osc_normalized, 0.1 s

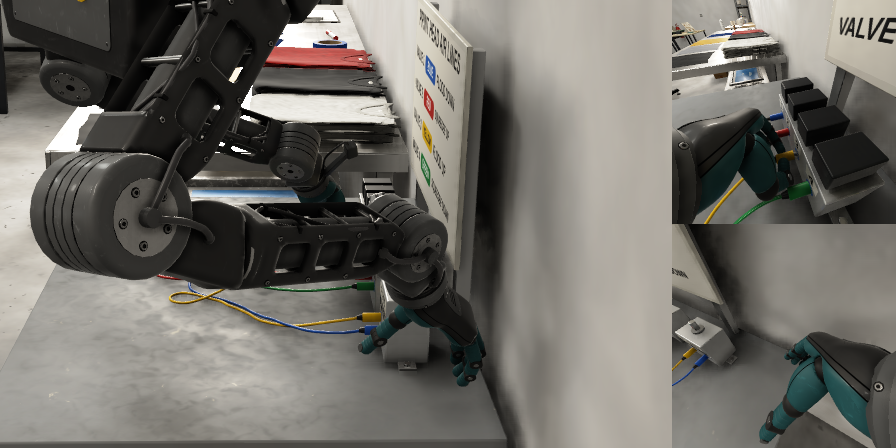R 239 -210 102, -3 53 -85, 90 -36 -26, 96, tips 15 -12 123, 21 106 124, 4 106 125, -13 107 122. L 546 311 32, 35 -30 -89, -53 -85 8, 1, tips 17 -35 106, 18 -57 108, 7 -45 63, -10 -43 55. Base. Camera -559 -1109 666, 57 76 -32, 80 -60 2

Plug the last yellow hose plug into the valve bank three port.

[0.000, 0.000, 0.000, 0.000, 0.000, 0.000, -1.00, 0.000, 0.000, 0.000, 0.000, 0.000, 0.000, 0.000, 0.000, 0.000, 0.000, 0.000, 0.000, 0.023, -0.016, 0.002, -0.001, -0.002, 0.003, 1.00, 0.000, 0.000, 0.000, 0.000, 0.000, 0.000, 0.000, 0.000, 0.000, 0.000, 0.000, 0.000, 0.000, 0.000, 0.000]
